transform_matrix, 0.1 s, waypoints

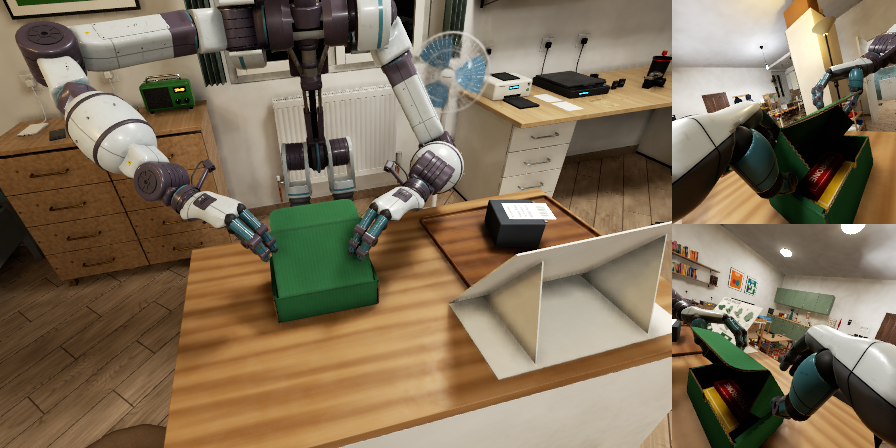R 664 -173 160, 18 54 -82, 74 48 47, 50, tips 22 23 153, 30 92 155, 6 93 155. L 655 44 117, 26 -59 -77, -72 42 -56, 50, tips 21 -23 153, 29 -94 155, 6 -93 155. Base. Camera 1293 -69 640, -81 7 -57, 13 99 -5
right matrix: -0.651 0.738 0.177 0.664 0.692 0.481 0.539 -0.173 0.313 0.473 -0.824 0.160; gripper: 0.050; thumb: 0.022 0.023 0.153; index: 0.030 0.092 0.155; middle: 0.006 0.093 0.155
left matrix: -0.647 -0.718 0.257 0.655 -0.695 0.417 -0.586 0.044 0.314 -0.557 -0.769 0.117; gripper: 0.050; thumb: 0.021 -0.023 0.153; index: 0.029 -0.094 0.155; middle: 0.006 -0.093 0.155
base: 0.000 0.000 0.000

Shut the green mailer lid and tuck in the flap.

right matrix: -0.551 0.818 0.165 0.653 0.784 0.440 0.438 -0.174 0.286 0.371 -0.884 0.182; thumb: 0.022 0.023 0.154; index: 0.030 0.093 0.154
left matrix: -0.646 -0.719 0.257 0.655 -0.696 0.417 -0.584 0.044 0.312 -0.556 -0.770 0.117; gripper: 0.049; thumb: 0.022 -0.023 0.154; index: 0.029 -0.093 0.155
base: -0.001 -0.001 -0.001
